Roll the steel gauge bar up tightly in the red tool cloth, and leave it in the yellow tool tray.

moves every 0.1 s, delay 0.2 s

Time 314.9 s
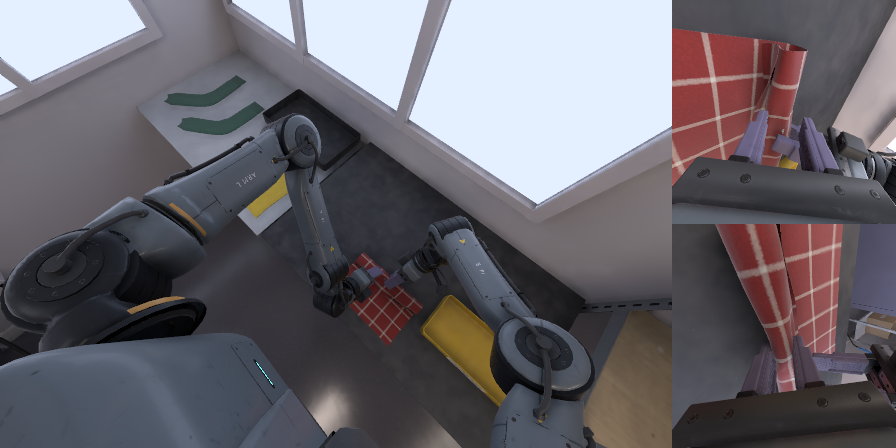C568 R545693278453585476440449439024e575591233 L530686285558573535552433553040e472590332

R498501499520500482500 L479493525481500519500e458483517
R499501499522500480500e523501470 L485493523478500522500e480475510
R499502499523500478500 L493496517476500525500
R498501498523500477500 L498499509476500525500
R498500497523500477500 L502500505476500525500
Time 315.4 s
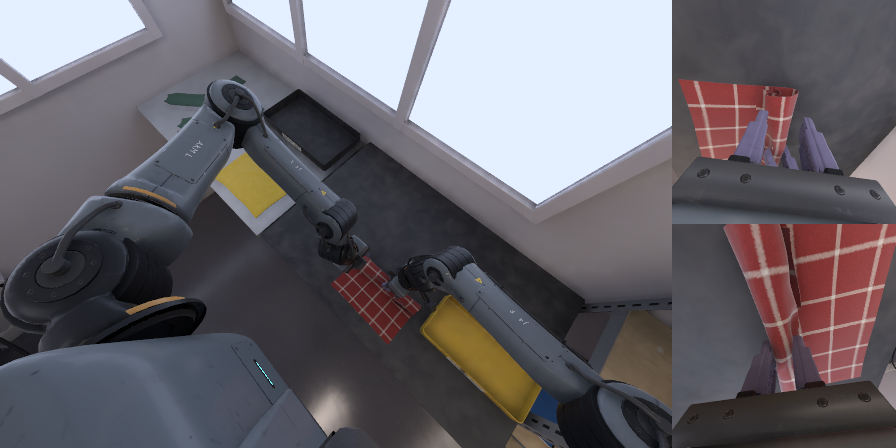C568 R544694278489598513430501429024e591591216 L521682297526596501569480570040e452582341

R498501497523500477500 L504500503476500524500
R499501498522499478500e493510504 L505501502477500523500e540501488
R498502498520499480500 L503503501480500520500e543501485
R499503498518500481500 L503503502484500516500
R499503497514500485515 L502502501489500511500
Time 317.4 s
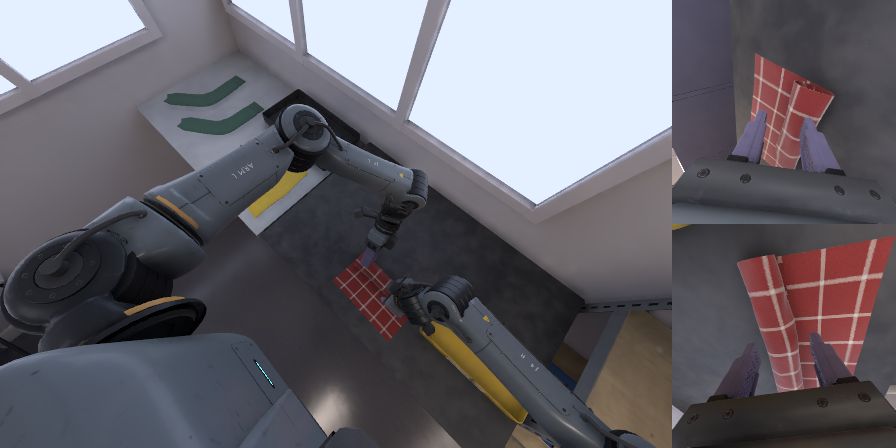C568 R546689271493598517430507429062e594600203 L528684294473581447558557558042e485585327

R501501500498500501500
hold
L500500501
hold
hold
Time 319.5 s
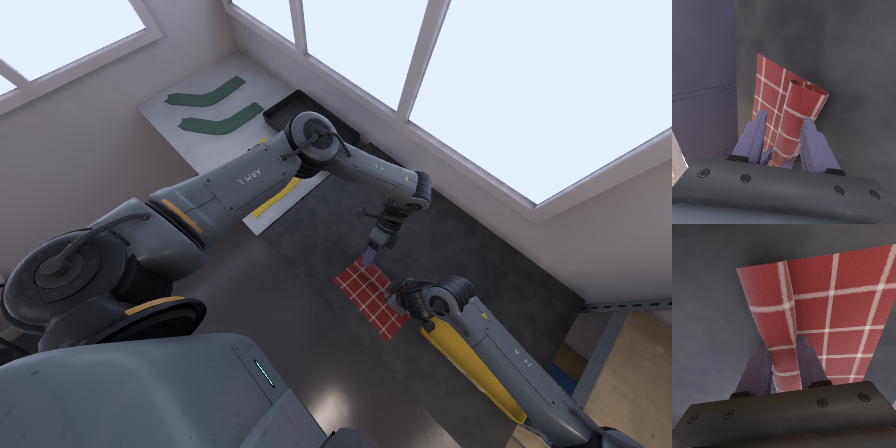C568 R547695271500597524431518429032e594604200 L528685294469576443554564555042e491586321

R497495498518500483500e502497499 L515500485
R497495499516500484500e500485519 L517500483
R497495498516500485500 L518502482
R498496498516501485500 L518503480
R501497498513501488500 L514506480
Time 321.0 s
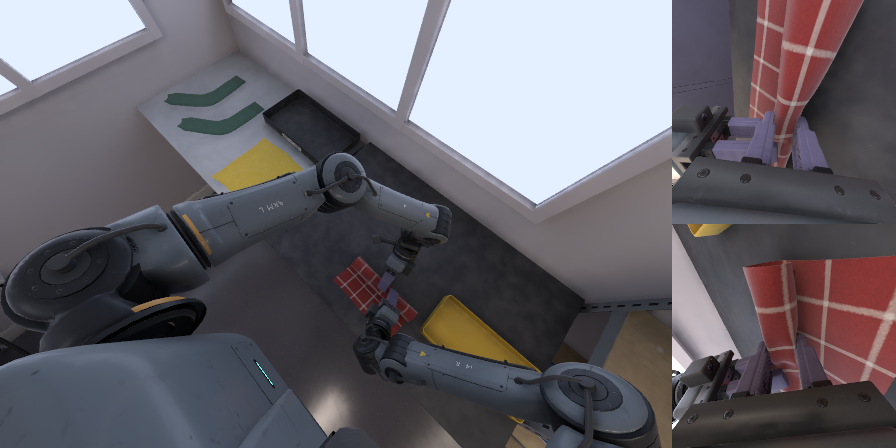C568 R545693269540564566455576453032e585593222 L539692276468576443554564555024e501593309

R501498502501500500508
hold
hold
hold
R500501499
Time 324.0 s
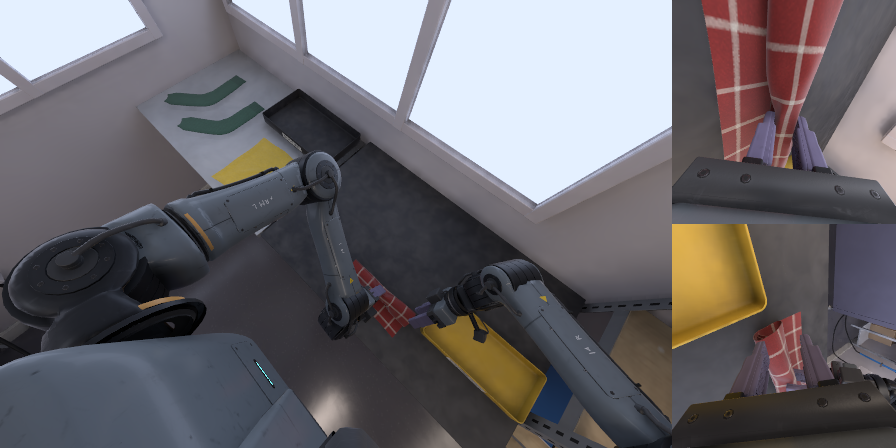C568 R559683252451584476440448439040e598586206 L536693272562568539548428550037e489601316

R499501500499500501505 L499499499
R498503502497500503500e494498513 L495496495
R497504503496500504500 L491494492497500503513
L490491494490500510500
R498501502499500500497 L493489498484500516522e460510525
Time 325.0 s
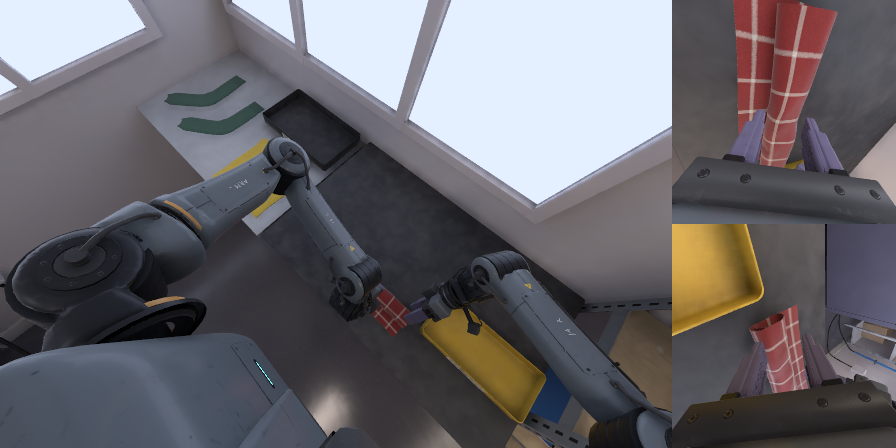C568 R555684256448581472442443442042e594587213 L531688272534593510566468568061e470601329

L500502506487501512500
L500501503
hold
hold
hold
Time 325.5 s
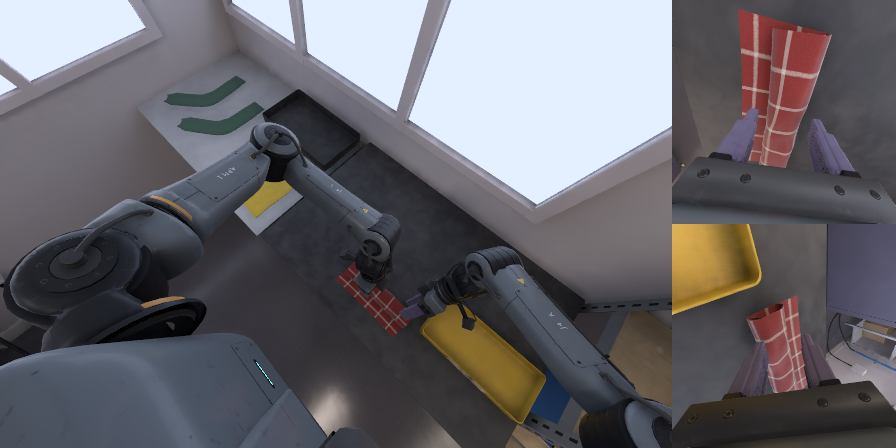C567 R554685258448581472442443441042e593588214 L531689276513598488570499571062e468599331

R500500500
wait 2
L501509500
L501518500500500501486
L500518500
L500512500500499500460
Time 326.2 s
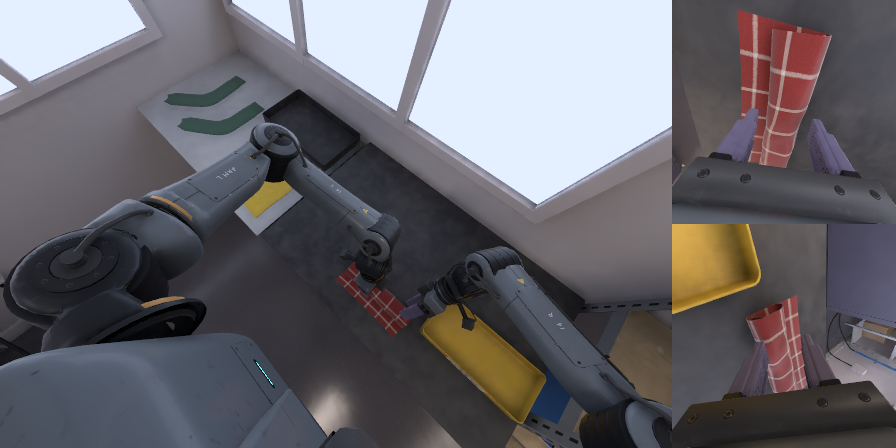C567 R554685257448581472442443441042e593588214 L531692276513599488570500571062e469601330

L500507500500500499460
L500502500500500499460
L499501500500500500490
R500501500499500501500 L500501500501500499490
R501501501496500504500e492496513 L499500500505500495490
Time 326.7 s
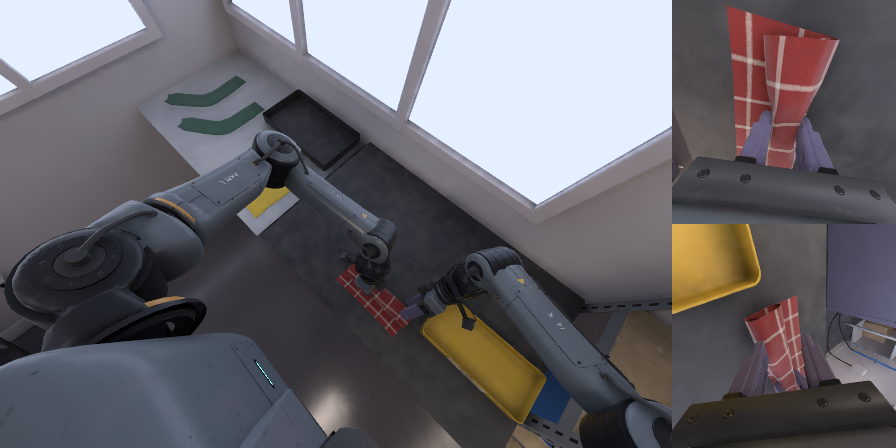C568 R554685257448581472442443441042e593588214 L531696276513598488570499571033e468603329

R500500502494500506500 L499498499511500489500
R497499506496500504500 L498497498517500483500e494503501
R492500509e490499513 L498495497520500480500
R487500512 L498495497520500480500
R484500517 L498495496519500480500e513495497
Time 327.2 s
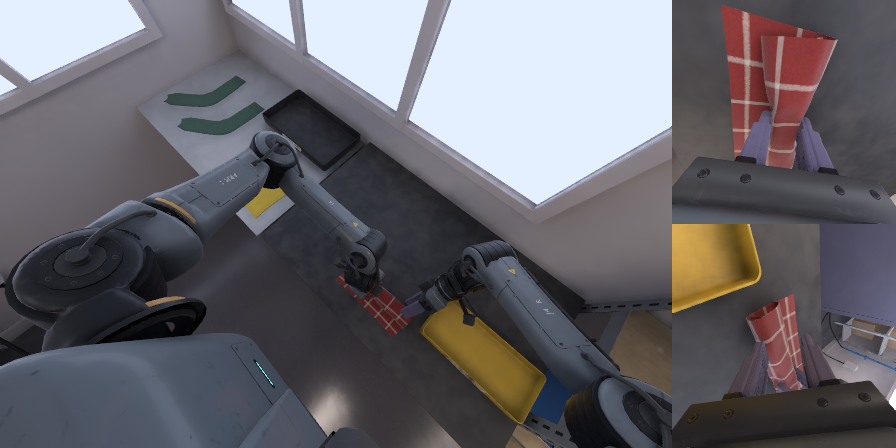C567 R553685259443576467446436445042e588587222 L530695276532594508567472568033e466604329

R480501520 L498495496518500481500e543478490
R477503520 L497495498518500482500e565474474
R476506517 L498495500516500484500e558485467
R478510509 L499497500509499490500e528497479
R482513502
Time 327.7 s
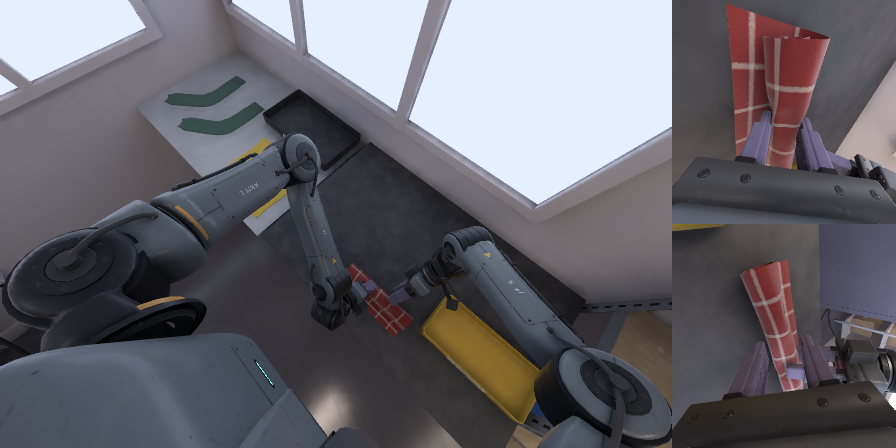C568 R542686269443576467446436445042e579590231 L529693274562569538549428549033e489597319

R488514497
R494511495500500500460
R498505496500500500460
R500501499500500500460
hold
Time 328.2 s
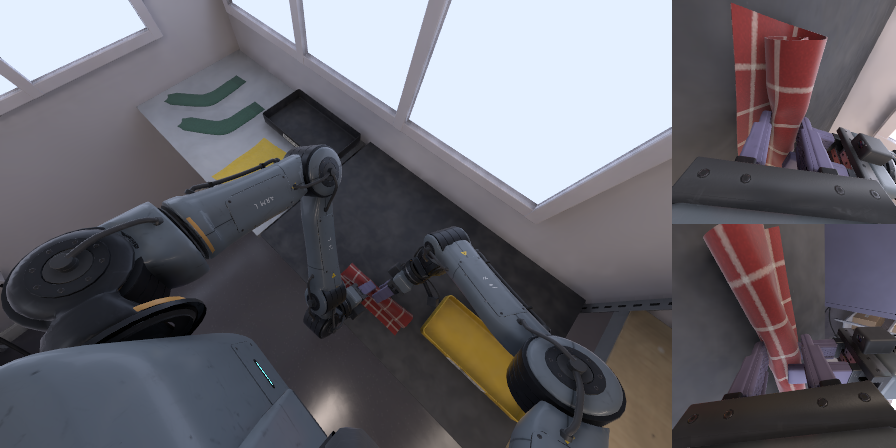C568 R535692269443575467446436445042e577594231 L528693274565564542545424546033e489598318

R500500500500500500490 L501498500
R499499500500500500490
R499499500500500500490 L501499501500500499514
R499499500500499501490 L502499501500500499508
R499499499500500501490
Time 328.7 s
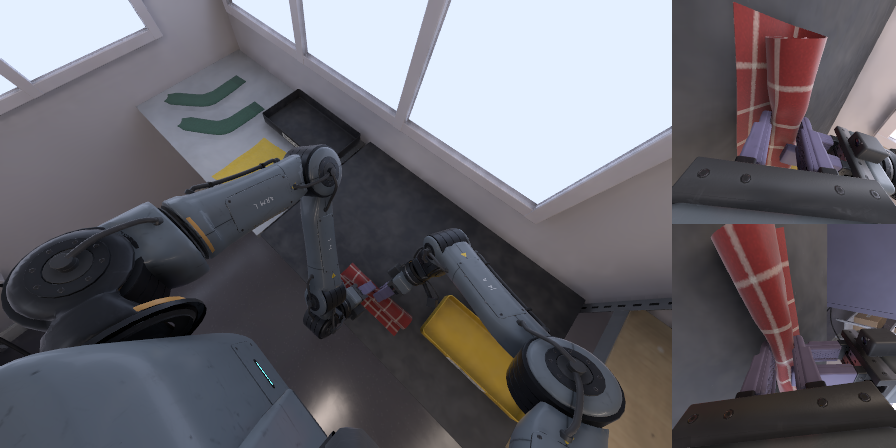C568 R535692269444576468446436445024e577594231 L528693274565564542545424546033e490597318

R498499500500500501490
R500498501500500500490 L499500500
R500498501500500500490
L499498499
R501498500 L495493495
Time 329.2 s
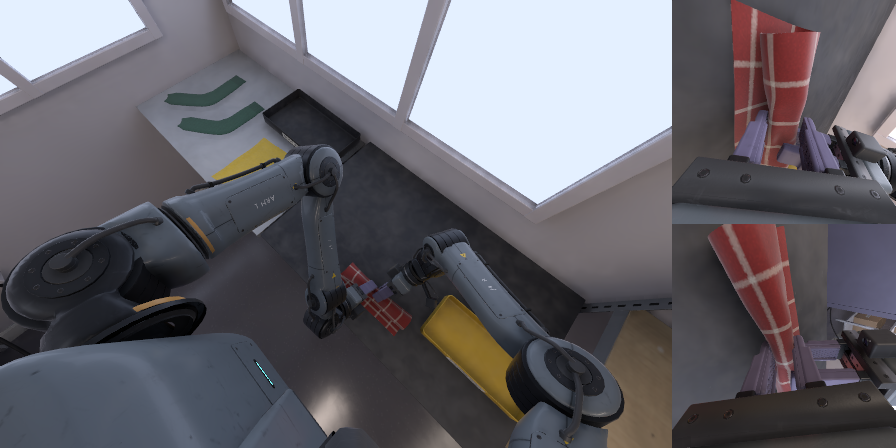C568 R535692269444576468446437445024e577594230 L528692274565563542545423546041e490597318

R500498499500500499500 L489489493499500501500
R499498499504500496500 L482486499496500505500
R499498499509499492500 L477486508492500509500
R499499499513500488500 L477488516488500512500
R498499498515500486500 L479490520485500513500e422495537
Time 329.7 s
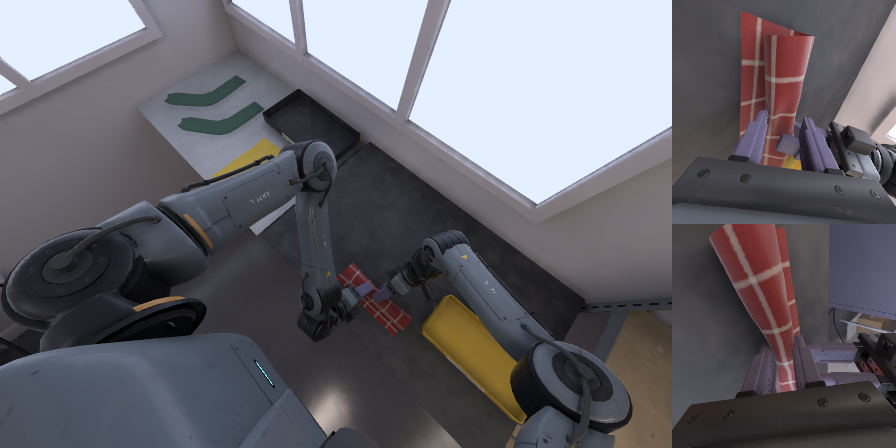C568 R534692268448580471443442442024e582593226 L522687273562569539549428550041e480596326

R497500498515500485500 L481492519484500514500e424505523
R497501498515500486500 L484494518485500515500e449501513
R498501497515500486500 L486495519486500515500
R498502497518500482500e506497493 L486492521484500516500
R497503496521500478500 L484489525483500518500
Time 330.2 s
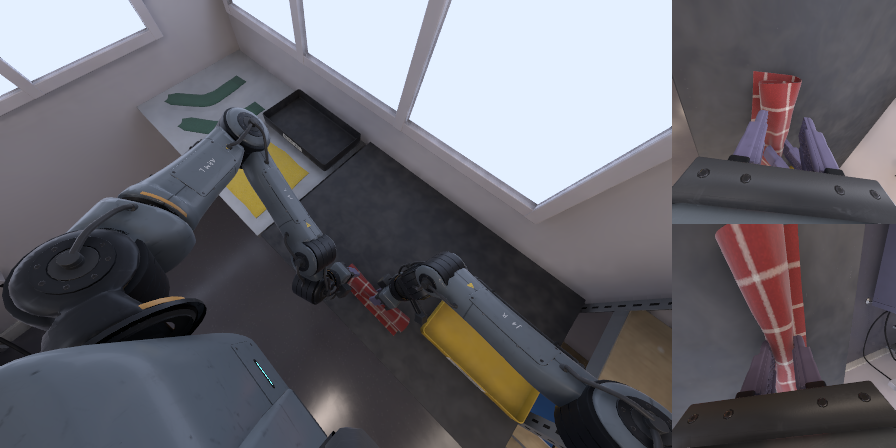C568 R533693267473596497432479430024e591591216 L512682283541590516564459565041e447593339

R496502496523500477500 L484486526485500516500
R496500496523500477500 L486486523488500512500
R496501495522500477500e481518516 L489489517492500508500
R497502496521500479500 L492492513495500505500
R497503496519500480500 L496496507
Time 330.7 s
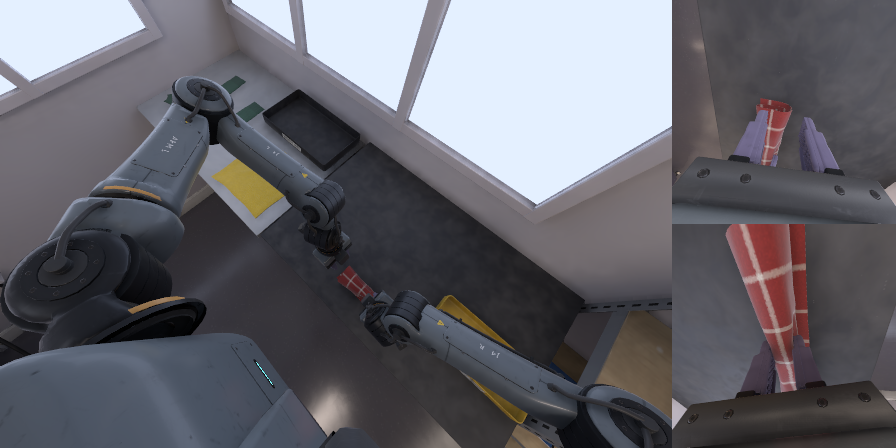C568 R531693265513591539435537434024e587596219 L503676295516598491570495571041e436581342

R497503497517500482515 L499499503
R498503498511500488507
R500502500504500495500
hold
hold
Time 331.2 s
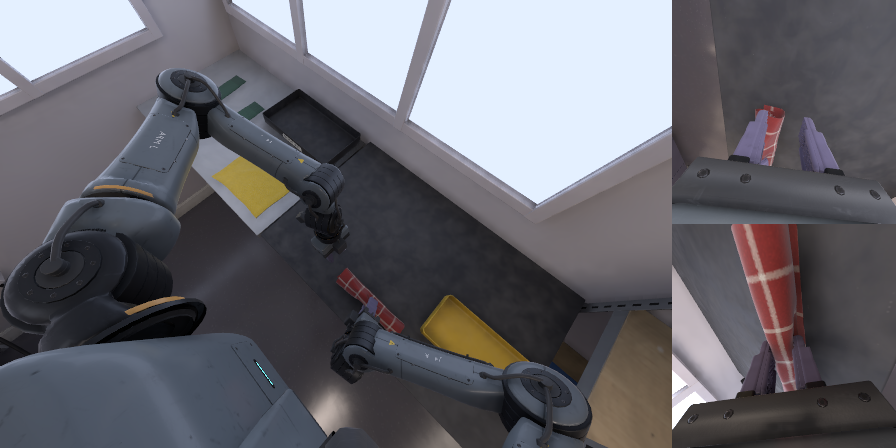C568 R529693263537568563451572451024e578609220 L501674298513598488570500571041e434580342

hold
hold
R497498497
R493496492499500500513
R492493491494500506500
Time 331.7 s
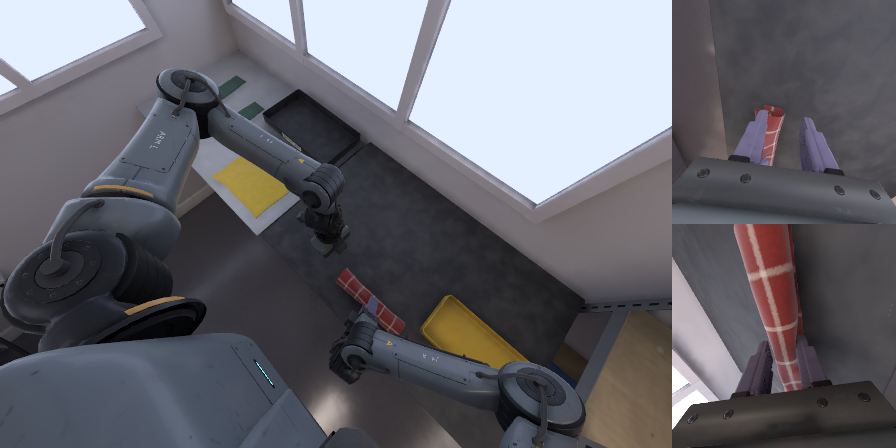C568 R529693263537568563451572451032e578610219 L502674298513598488570500571041e434580342

R493489494487500513522
R497489499481500518500e515519455
R501493502479500521524e509509471
R504495505479500522500e513484497
R506497507479500521500e519467512
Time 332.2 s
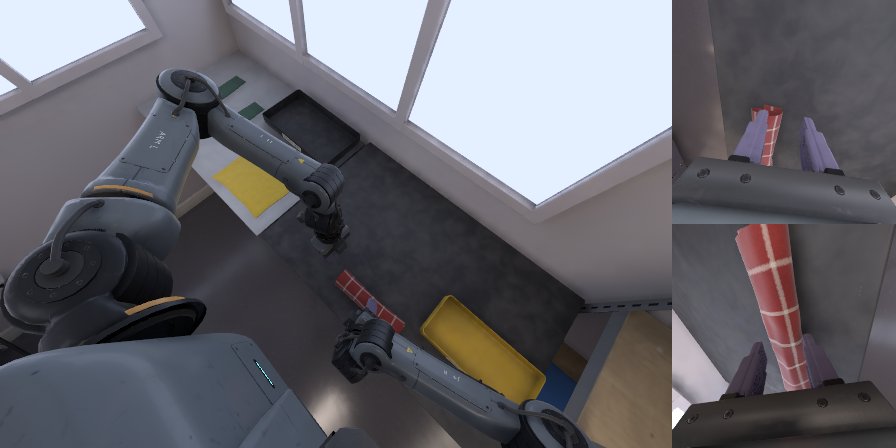C568 R526689260520587545438547437060e584617202 L502674298513598488570500571041e434580343

R507500507482500518500e514471512 L501499500
R504502506485500515500
R501502503491500509500
R500501501497500503500
hold
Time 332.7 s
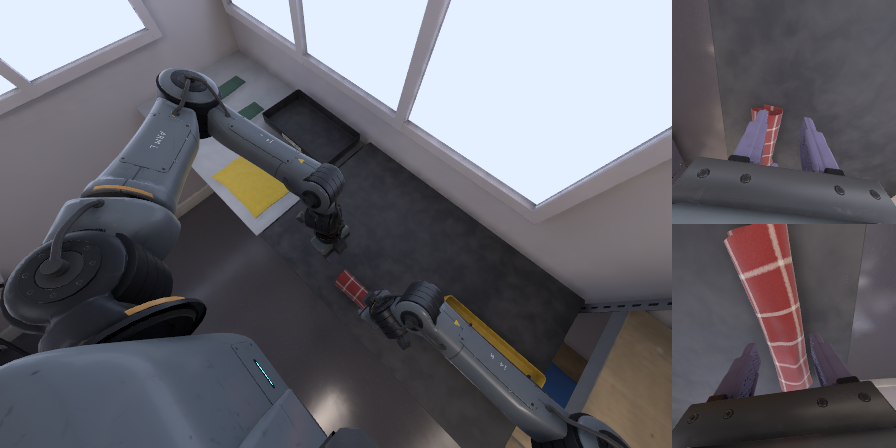C568 R528689263489598513430502429062e589607205 L502674298513598488570500571041e434580342

R500500500
R500500501
R500506501
R499514501
R499518501
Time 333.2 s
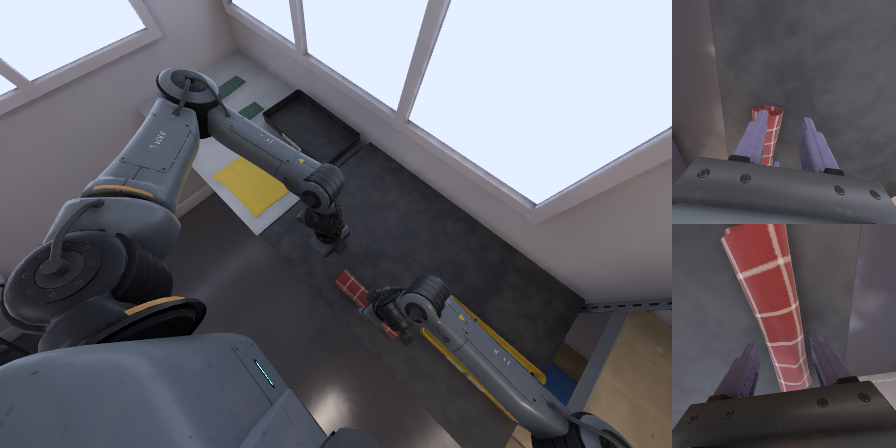C568 R528690263488599512430501429062e589607205 L502674298513598488570500571041e434580342

R500517501500500500487
R500514500
R500509500500500500460
R500504500500500500460
R500501500501500500460
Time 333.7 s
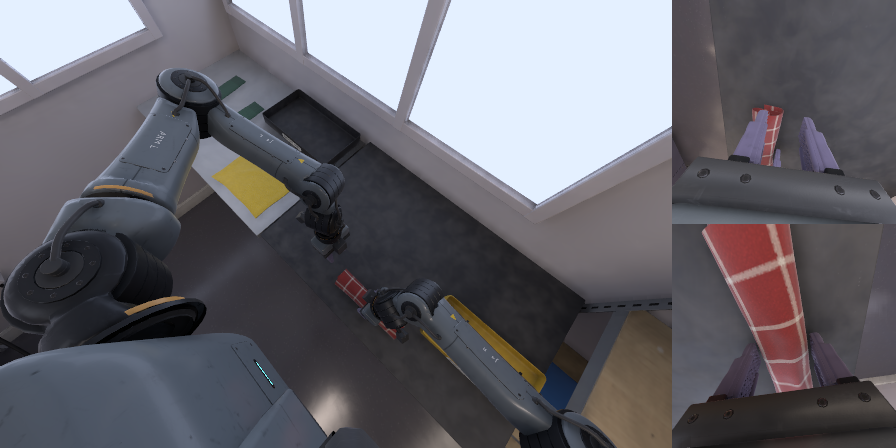C568 R528698263488599512430500429062e587611205 L502674298513598488570500571041e434580342

R500500500501500500490
R501500499500500500490
R500501499500500500490
R500500500500500500490
R500497500500500500490
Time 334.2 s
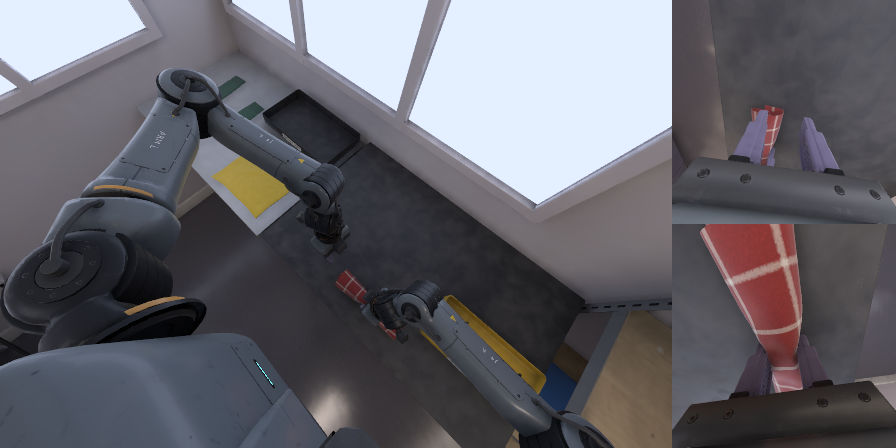C568 R528698263488598513430501429038e587611204 L502674298513598488570500571041e434580342

R500493500500500500490
R500482500500500500490
R501467501500500500490e508483506
R510457497500500500490e518466504
R522451489e526451497
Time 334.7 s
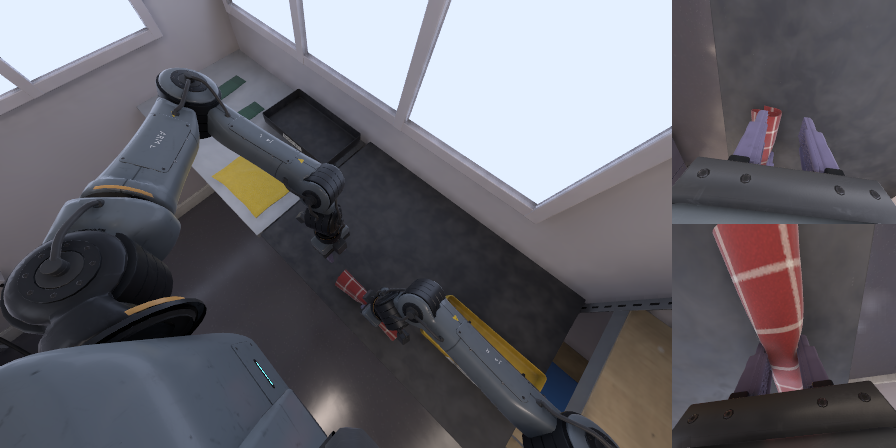C568 R528691263488598512430500429033e589608205 L501674298513598488570500571041e434580343

R537465479e529457477
R548486471e526475455
R552497468e522485444
R553498469e516487443
R554499470e511486444
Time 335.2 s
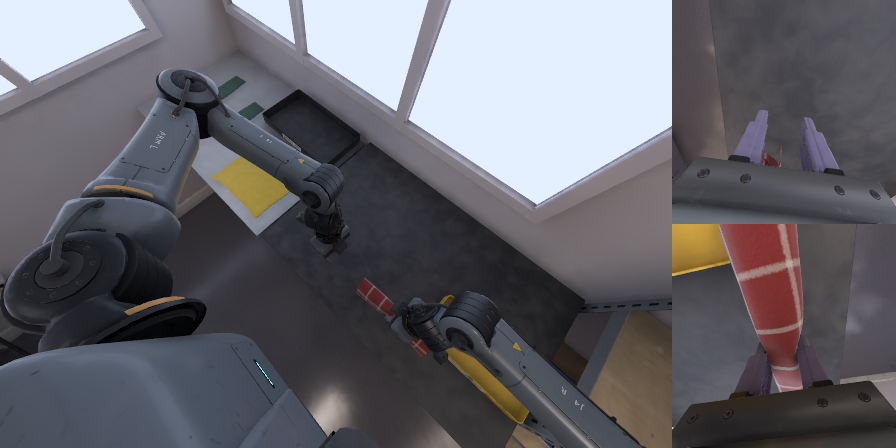C568 R548677251488598512430500429033e603590189 L501674298513598488570500571041e434580343

R554499469e506488445
R554498469
R554498469
R554498470
R554499470
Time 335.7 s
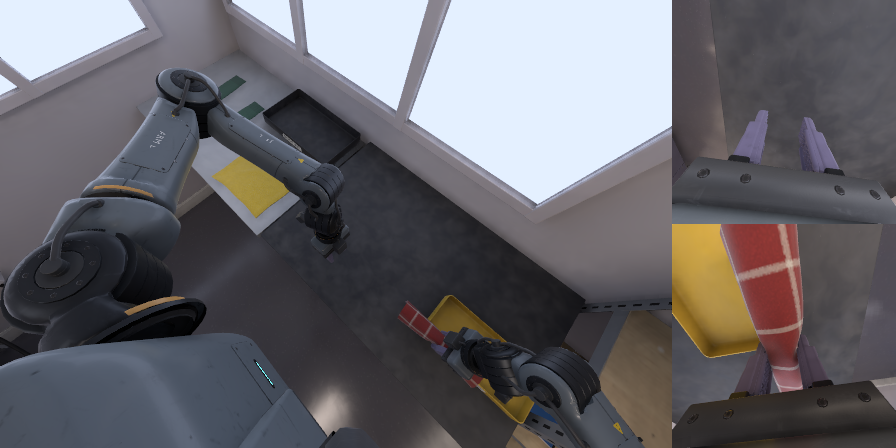C568 R578678234488598512430500428033e606584159 L501674298513598488570500571041e434580342

R547513478
R537531489
R529537505e501514517
R527532519e503513530
R523521524e503511532
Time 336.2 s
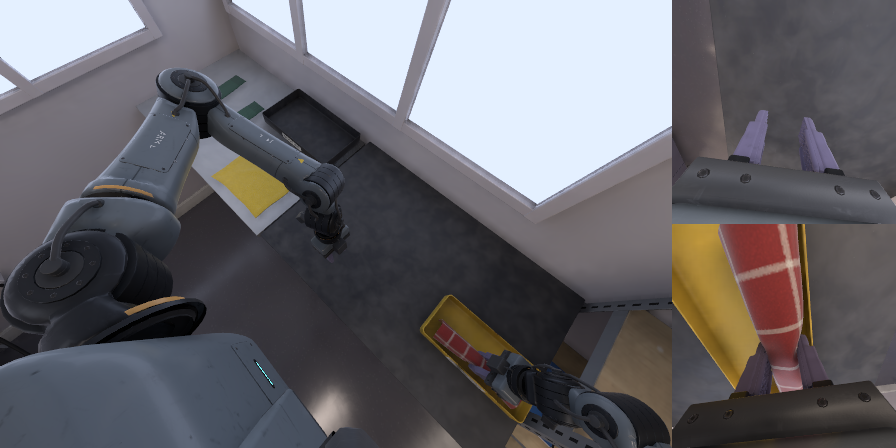C568 R601689225487598512430500428033e604585153 L501674298513598488570500571041e434580343

R517514518500500500519e501508523
R509507509e500505512
R505503503e500501504
hold
hold
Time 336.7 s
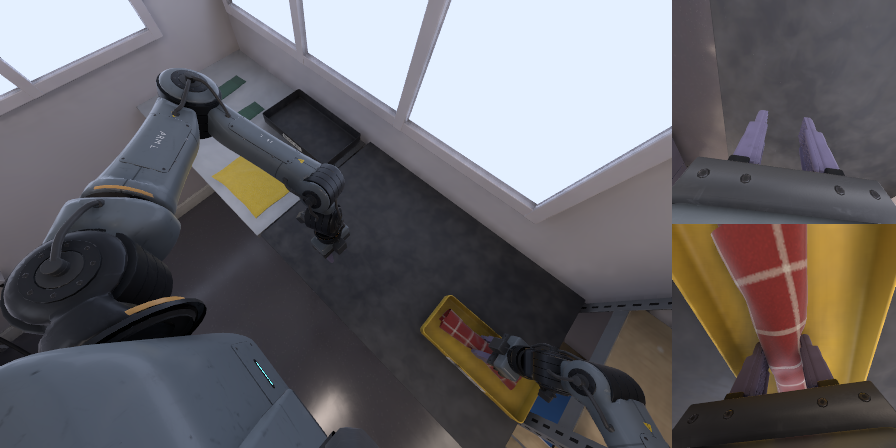C568 R609697233487598512430500428052e605589163 L502674298513598488570500571041e434580342

hold
hold
hold
R500489500
R499476500
R495464499
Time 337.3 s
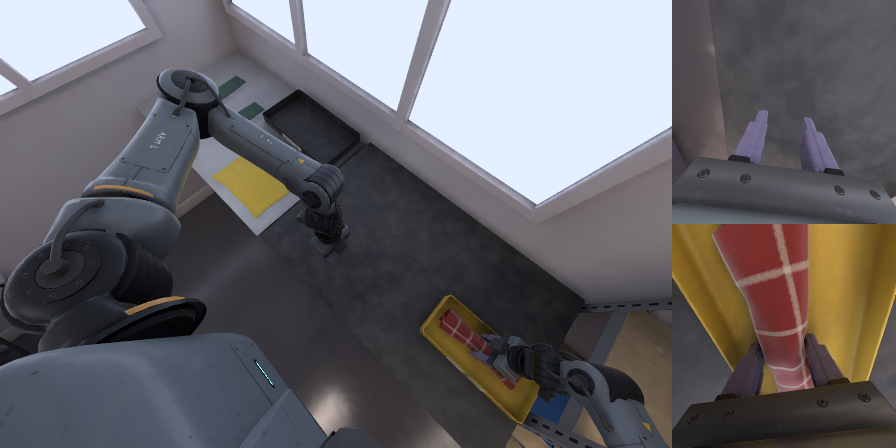C568 R609697233487598512430500428052e605588162 L502674298513598488570500571041e434580342

R488457498500500500540
R481457497500500500540
R477461496500500500540
R478468497499500500536
R483476498
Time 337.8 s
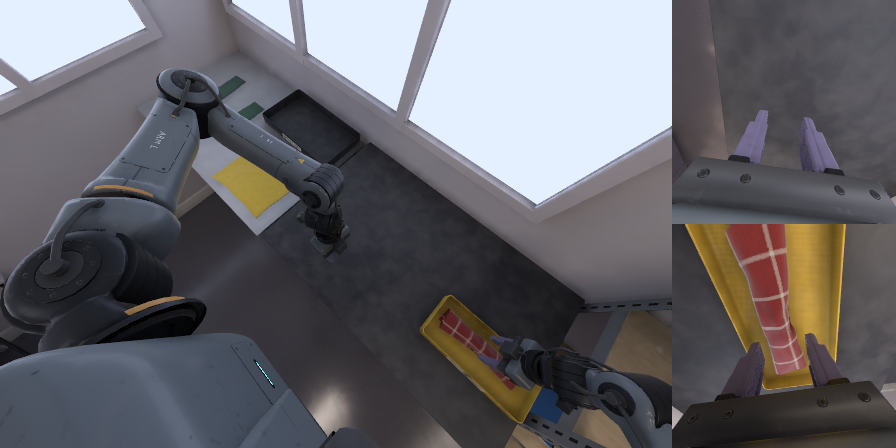C568 R603676232488598513430501429065e606580154 L502674298513598488570500571041e434580342

R491487499500500501500
hold
hold
hold
hold
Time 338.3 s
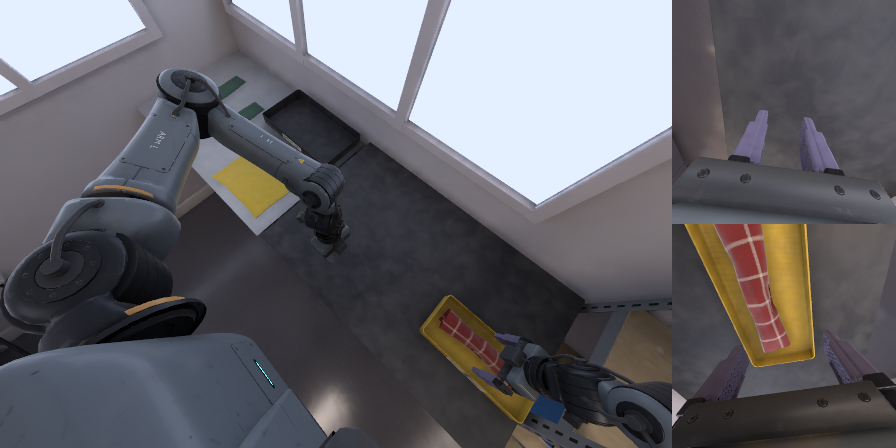C568 R597667231488598513430501429093e606578152 L502674298513598488570500571041e434580342

hold
hold
hold
hold
hold
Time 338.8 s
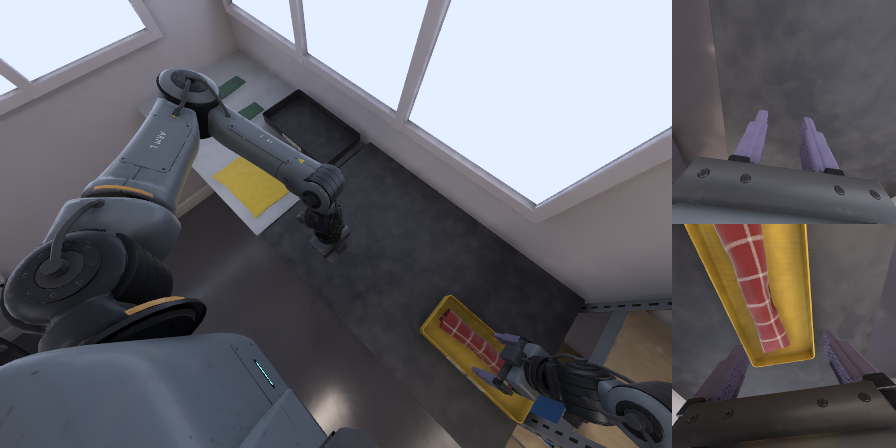C568 R597667231488598513430500429093e606578153 L502674298513598488570500571041e434580342

hold
hold
hold
hold
hold
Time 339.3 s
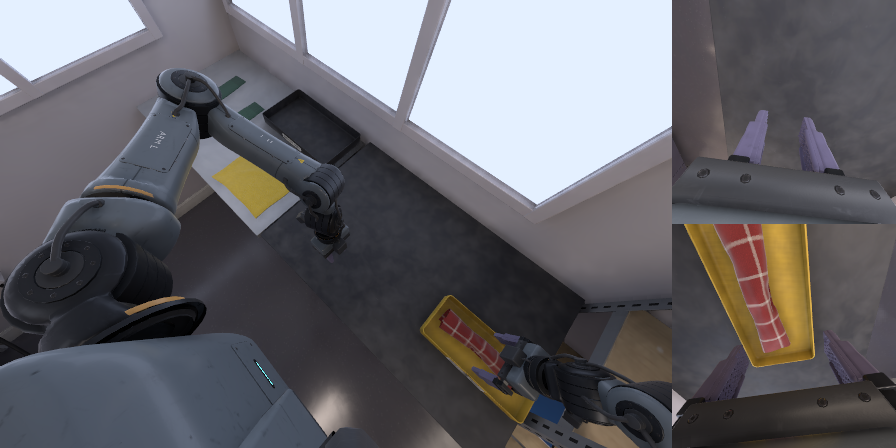C568 R597667231488598513430500429093e606578153 L502674298513598488570500571041e434580342

done
